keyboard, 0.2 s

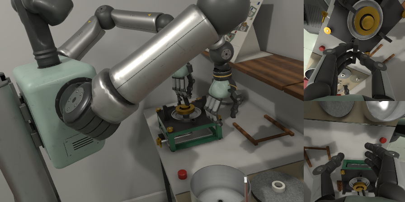R 190 426 773, -1 100 0, -94 -1 -33, 51, tips 0 -35 145, 23 33 146, 0 34 147, -23 33 147. L 85 397 979, 8 100 2, 75 -7 66, 4, tips 0 12 144, 23 -9 147, 0 -9 146, -23 -10 146. Base. Camera 1448, -7 38 92, 99 17 0

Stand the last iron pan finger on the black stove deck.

L> d2 f5 s7 k2 q18 x4
